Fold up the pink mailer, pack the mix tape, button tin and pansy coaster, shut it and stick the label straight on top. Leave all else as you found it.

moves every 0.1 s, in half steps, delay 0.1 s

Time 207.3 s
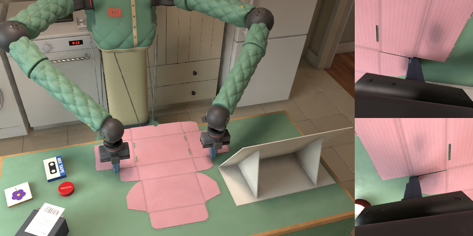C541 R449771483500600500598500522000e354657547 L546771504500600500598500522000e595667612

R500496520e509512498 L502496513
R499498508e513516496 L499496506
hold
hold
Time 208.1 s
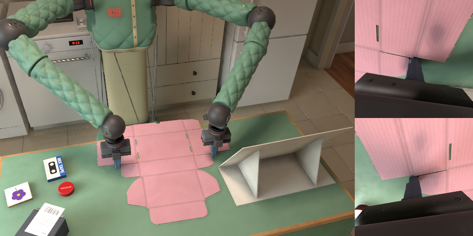C541 R450771487500600500598500520000e353655547 L547771507500600500598500520000e596666614

hold
hold
R498496502
hold
R494478499504508499540 L492474511493508495536
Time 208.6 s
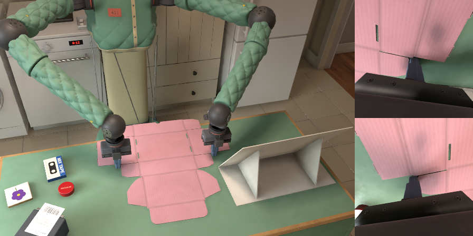C541 R450771488500600500598500520000e353655547 L547771507500600500598500520000e597666615

R491444492511518496540 L482436529482520488500
R487428493522534494540e498506500 L467418555469534480500e529448542
R486444501532550492540e501522496 L450434582459546472500e531452551
R486462501538560491540e501540494 L439454596451556466500e534470555
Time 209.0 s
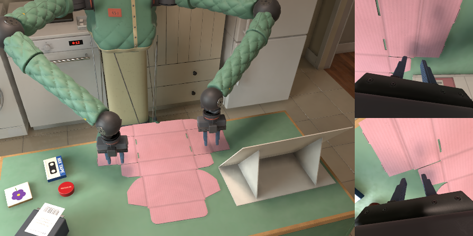C541 R448761486504599511600496502050e350653548 L543759515510598483600491503036e602659622

R488476500539560489500e497548493 L437466598450556464500e531490551
R490484498536556491500 L438470592451554466500e528506544
R494488501536558491500 L432482589454552461500e516518521
R497492504536558491500 L434490581456544453500e496530487
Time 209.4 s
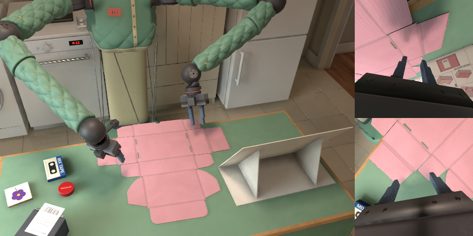C541 R446756486520592533590495458080e346658548 L530752535518580443588461472036e610654636

R495496503539560489500 L424500579453540444500e473538448
R497500504539560489500e473576503 L417514574451536434500e445548404
R497502504536560491500e464584507 L414524567451530428500e411560367
R498504502536558491500e461590513 L418528560454524432500e390568361
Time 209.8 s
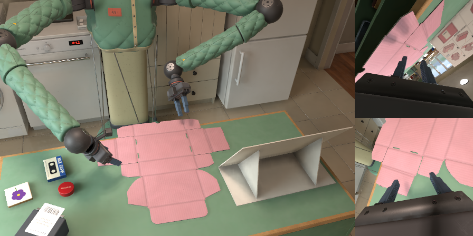C541 R446756487544579543563507423080e339668549 L514754552524546415552420471036e606661627

R500502502537558489500e456596518 L422530557457522437500e391580376
R503508507535556488500e457596520 L430546546462518444500e406602407
R507516507534556490500e463592524 L435574530470514456500e400612418
R509518506528544493500e480576519 L450578515479508470500
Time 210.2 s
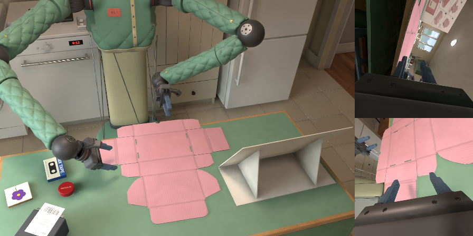C541 R446757487567564538527527408080e326685554 L498762563522508403509401494036e586677603

R506510503513522496500e501548506 L475544505
L493512503
hold
L504498503500500500500
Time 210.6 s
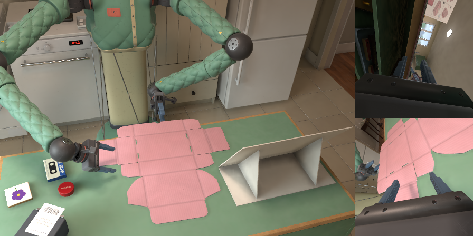C541 R447760487573559533514536408080e321693557 L492770563520500402500400500036e574689594

hold
hold
R504500503 L502500498
R506500503 L504500499
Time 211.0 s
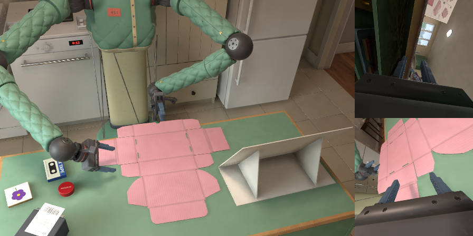C541 R447760487574559533514535407080e321693557 L492771563519500402500400500036e574689594

hold
hold
hold
L502498498e505504505
R502496500 L505498474e528516524
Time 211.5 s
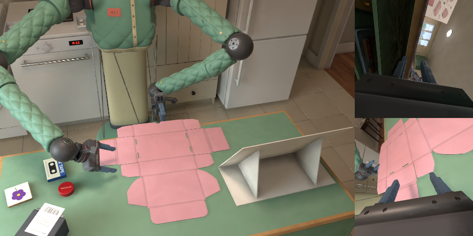C541 R448760487573559533514535407080e321694557 L493771563520500402500400500036e574688595

R504496499 L510498449e549530544
L513498439e553536551
L515498442500500500500e544538547
R502498502 L509496465e523524527
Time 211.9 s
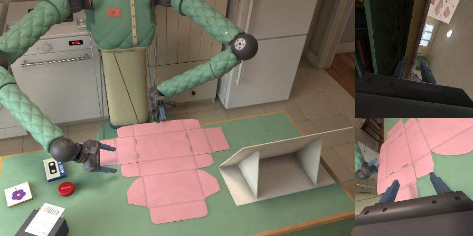C541 R448760487573559533514535407080e322693557 L494771554520500402500400500036e582694602

L502496488500500500464e508510510
hold
hold
hold
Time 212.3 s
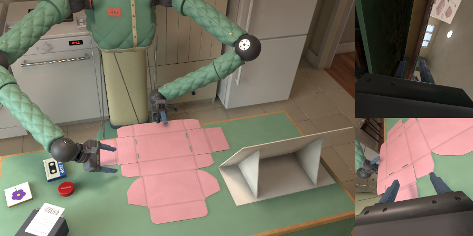C541 R448760487573559533514535407080e322694557 L495771549521500402500400500020e586696606

hold
hold
L502496502
L502488502506502509500e524508525
L502480502515502517500e546516549
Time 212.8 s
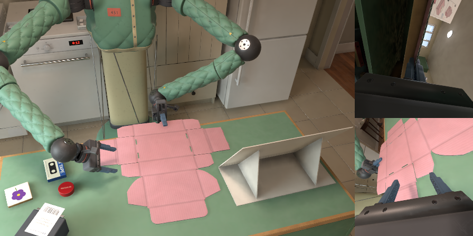C541 R448760487573559533514535407080e322694557 L496771549520500402500400500003e586696606

L504476503518502522500e552518559
R505496505 L504476503518502522500e546516556
R527500507 L502486502512500514500e528512534
R553504512 L500494502505500507500e508506512
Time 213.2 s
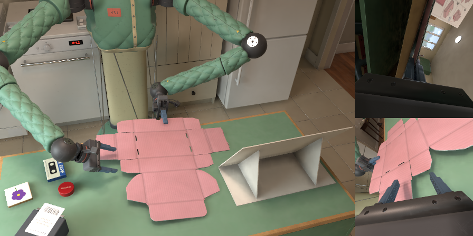C541 R448760487573559533514535407080e322694557 L496767549518514403513402488003e596699617

R564508514
R568508517
R570506517e563514479
R562504518498498498500
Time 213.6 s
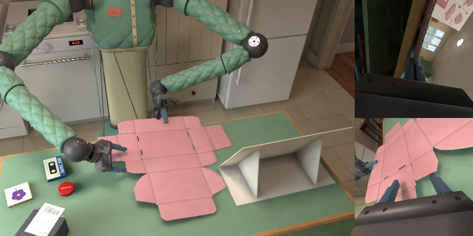C541 R461762489573559533514535407080e330695554 L496766549519517403515402486003e597700618

R545508519487496492500 L496500499507504497500
R525516519477496483500 L495502493512502492500
R508518512470496478500 L495504493512502490500
R503516507466496477500 L496506499514502488500e491478484
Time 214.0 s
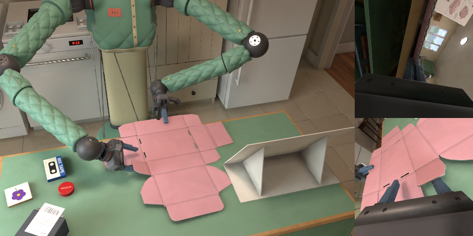C541 R470764491577557529516526405080e333699554 L496767549519520404511402482003e596699617

R507514507468498478500 L498504502512500492500
R504510509466498477500
R501496516456494475500e477556526
R500478522446490472500e472560531
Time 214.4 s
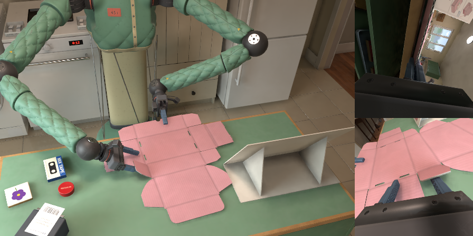C541 R471768492585550517520499402080e327709558 L496768549520525405506403476003e595697616

R495478528450488474500e473560534 L498498502502502498500
R494482531461488480500
R495486536472490485500
R497490538486492489500
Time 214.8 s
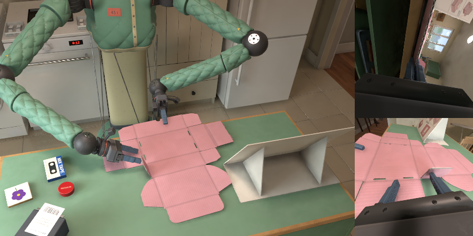C541 R470764497592539508524462411079e318718565 L496768549520525405506403476003e595696616

R497494538497494495500
R497494538504496499500
R497496538510498500500
R495498536514498501500
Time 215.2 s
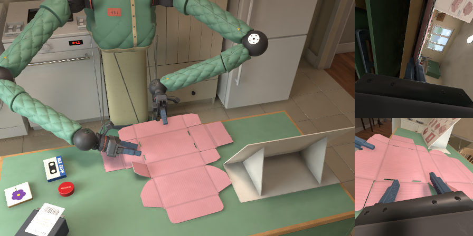C541 R470763505593535510526457414080e314722569 L496768549520525405506403476003e595696616

R495500536518498501500
R498500534520498504500e505496495
R498500522514500503500e507496493
hold
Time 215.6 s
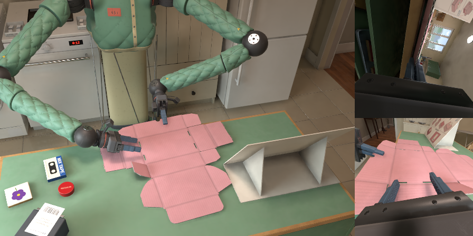C541 R469763512593534516527468409080e312721570 L496768549520525405506403476003e595696616

hold
hold
hold
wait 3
R500494467486500499500 L497498504
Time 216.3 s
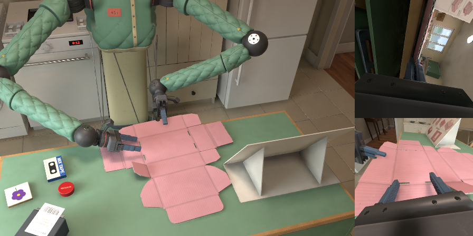C541 R469763513593534516527471408080e312720570 L496768549520525405506403476003e595696616

R496492434474502499500
R478496423483506503500 L500500502
R458500429500510508500
R438496441510510510500e498476491
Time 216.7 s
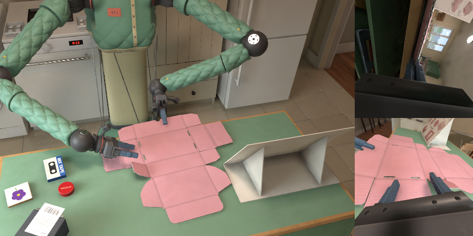C541 R466763500593537510525461411080e314721569 L495768549519525405506403476003e595697615

R425494457513506508500e486474497 L500496502506500499500
R416494468513504507500 L500490498528500503500
R423494475507500507460 L501484494550500507500
R453490471478482506460 L503482493559500509500e519426508
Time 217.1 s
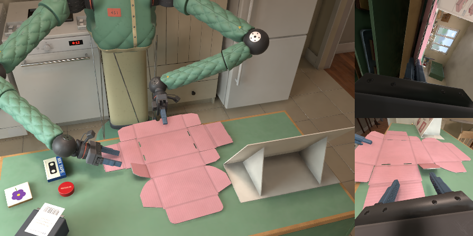C541 R450763491591541510523471407080e309715569 L495767548519535408508407465003e596695616

R488488469446462504460 L503484493561500510500e510420500
R508492467428450505460 L504486489561500510500e507424497
R509494465426448504460 L507488487561502510500
R510500469428450505469e557500470 L505488487561502510500
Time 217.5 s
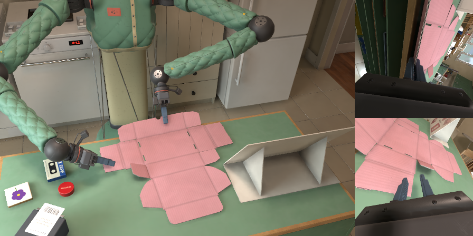C541 R446762483585550517547440436022e312714567 L496764545514571431515430431004e600680618

R510512478428452505500e554504474 L503488486561502510500
R514520482430452503500e553510477 L503490486561502510500
R523524486436456504500e555514480 L503492484561502510500
R539520497457470504500e552512481 L503494484559502509500
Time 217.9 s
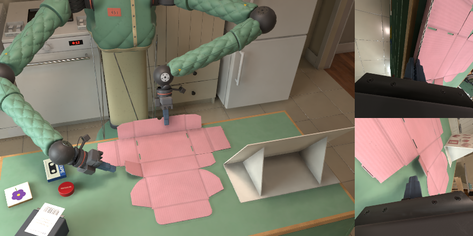C541 R449765478578561517562422494000e321714563 L497761542506594467520466408003e599668617

R552508516477484502500e546510484 L503496484555502508500
R542490545489494504500e516498493 L502498490536502505500
R524474568495500507500e488484500 L502498498
R513460574498502512500e482468497 L501498506502500498500
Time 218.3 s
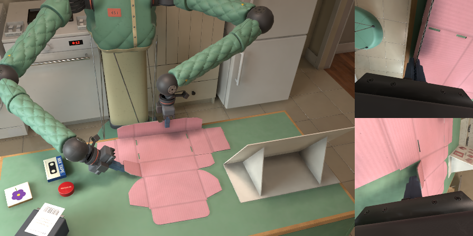C541 R458767483574566515564425514000e325714561 L497761539500600498520498402003e594665612

R519454573497500516500
R538458560496500520500
R557472545496500522500 L502500500
R574492530496498522500
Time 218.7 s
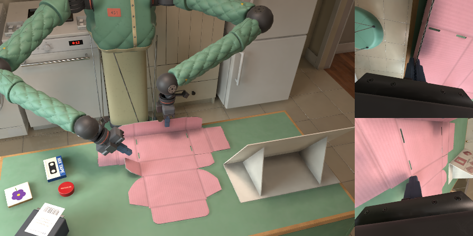C541 R464758497565575513573433515000e321705560 L497760539500600498520498402003e594665612

R581508513496498522500e597480459
R574528494497500518500e605492463
R562536483497500514500e597500472
R533528488499500508500e566510484
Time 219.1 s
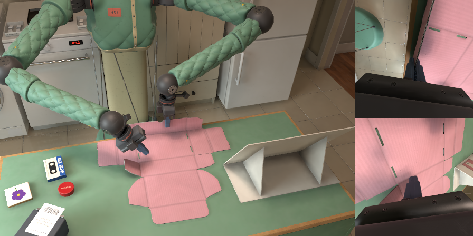C541 R480762498554583511582445517000e337699552 L498761539500600498520498402003e594665612

R511506496e534512494
hold
hold
hold
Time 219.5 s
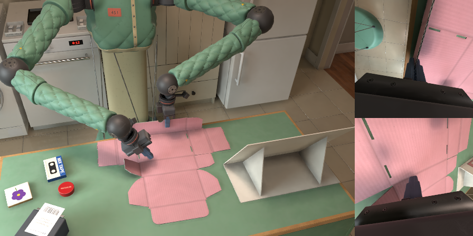C541 R483765496552585511583447517000e343699551 L497761539500600498520498402003e594665612

hold
hold
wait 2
R494494509500500502500
R475486548499500506500
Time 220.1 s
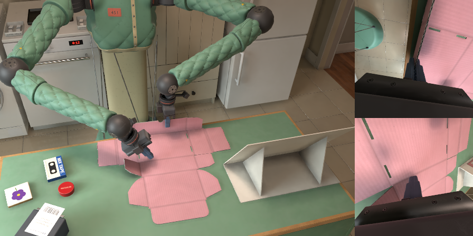C541 R483765497552585511583447517000e343699551 L498761539500600498520498402003e594665612

R451478586494496509500
R426478582484476507500e432480518
R410482558475452503500e431486522
R399492528467434500500e430500527
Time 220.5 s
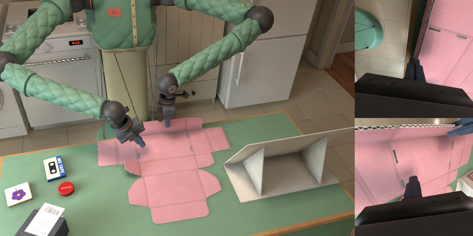C541 R471761511547588509583453531000e332694553 L498761539500600498520497402003e594665612

R396498511464426497500e429504531
R391500506460418495500e428506535
R396498511460416495540e430506538
R410502522458414494540e438504535
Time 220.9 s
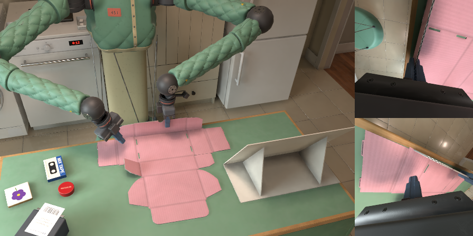C541 R449761514544589510549467581000e314693561 L497761539500600498520498402003e594665612

R431504532458416494540
R445506545462422495537
R456506559468436496500
R472506584480460498500e462502527
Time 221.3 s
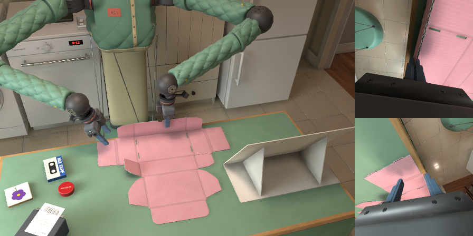C541 R434763521542590509493493600056e299693569 L497761539500600498520498402003e594665612

R489506604492482500500
R515504594
R540504569
R566502537
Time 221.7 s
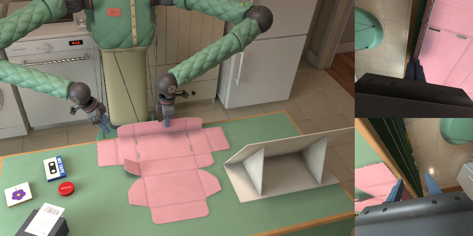C541 R434764540541591508480501598056e292694575 L497760539500600498520498402003e594665612

R582500509e572512451
R569498470
R552496441
R547496434
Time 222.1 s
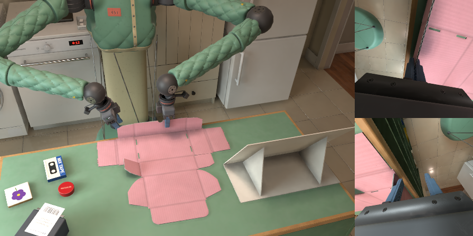C541 R448765538541591508480500598056e304696567 L497761539500600498520498402003e594665611

R555494447
R569496470e576508461
R576496494e574508465
R582496519e575508467
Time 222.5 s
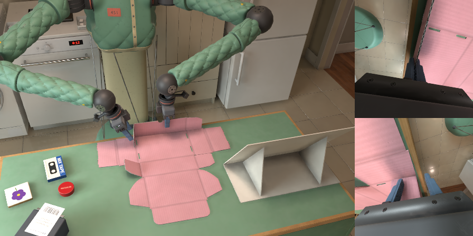C541 R461765529541591509480499598056e316697560 L497761539501600498521497402003e594665612

R577498533498500500460
R546496525498500500460
R516498511500500498460
hold
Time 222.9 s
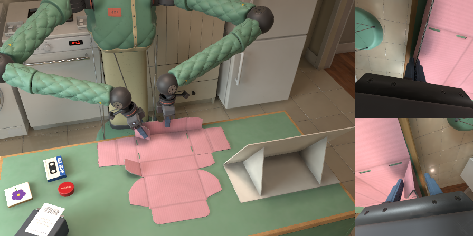C541 R474765533541591508480500598056e328697555 L498761539501600498520498402003e594665612

R495498503500500500460
R498496502500500500469
hold
hold
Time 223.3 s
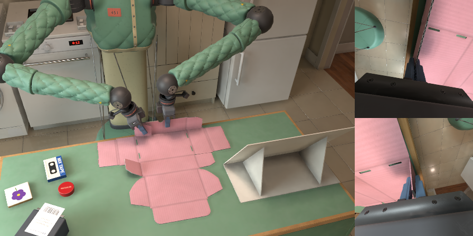C541 R474765533541591508481501598009e329698555 L498760539500600499521499402003e594665612

hold
hold
hold
L498498502498502500538
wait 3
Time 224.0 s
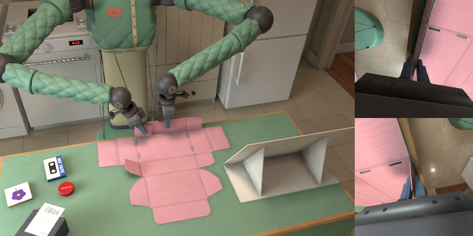C541 R474764533541591508481501598009e329698555 L497761539500600499521498402026e594665611

L500498502
hold
L506498503500500502500
L537500507498498512500
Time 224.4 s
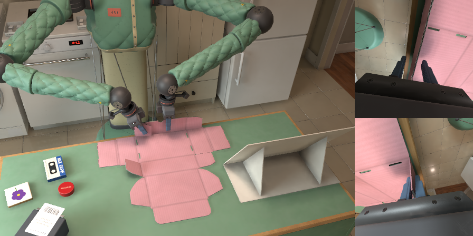C541 R474764533541591508480500598009e329698555 L498761539500600498520498402041e594665612

R499498504 L575502514498498524500
L598504519496498534500e582542605
L604508520493498539500e580546617
L601510517490500543500e573550622
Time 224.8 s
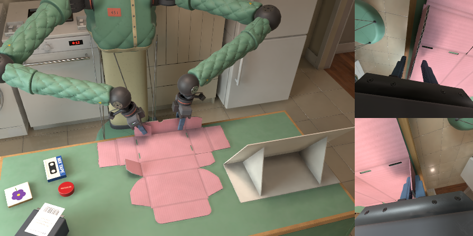C541 R474764533541591508480500598009e329698555 L513762541482598496522500402041e607670627

L592512511490500543500e554550604
L566504484495500526500
L541500455498500510500
L506498436
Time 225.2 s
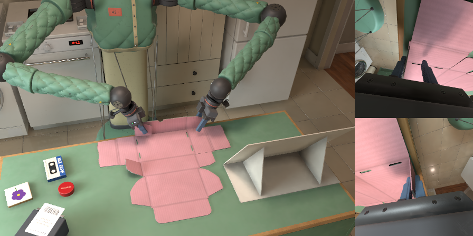C541 R474764533541591508481500598009e328698555 L531764541459591491521500402041e619678649

L480498433
L455496445e461502426
L442494461
L432494485
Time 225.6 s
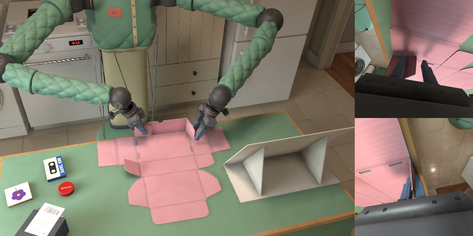C541 R474765533541591508481500598009e328698555 L526765528458591491521500402041e614679639

L426496506
L431498530
L439498543e487502481
L463498532
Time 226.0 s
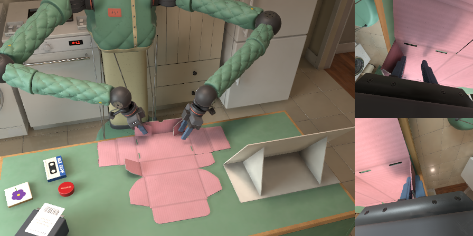C541 R474765533541591508480500598009e328698555 L512764530459591491522500402040e610680632

L483496513
hold
hold
hold
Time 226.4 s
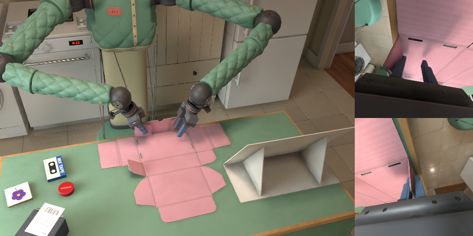C541 R474764533542591508480500598009e328697555 L509764533459591491522500402040e610679632

hold
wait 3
L508496500
L551494487499500506500
L599492474497500514500
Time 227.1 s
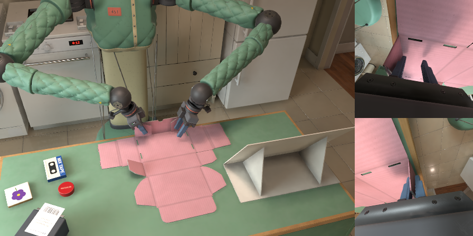C541 R474764533542591508480500598009e328697555 L509764532459591491522500402041e610679632

L620492466496500522500e522534543
L624496458493500527500e517540538
L616500449492500533500e505554519
L609504439491498535500e492562499
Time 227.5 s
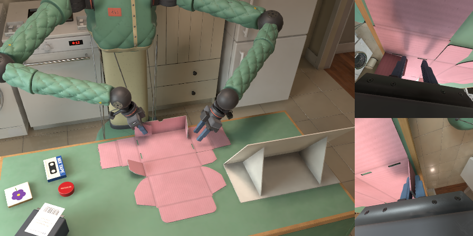C541 R474765533542591508480500598009e328698555 L533763525446583488521500402041e615684643

L581514426492498529500e473560462
L547520421494500521500
L495516438496500511500
L451506466
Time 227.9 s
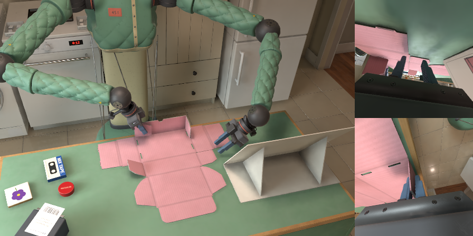C541 R474765533542591508480500598009e328698555 L552766510429569484521500402041e612695640

L435488502e483504472
L443476532501500496500e500486498
L456464549502500490500
L462462552503500486500
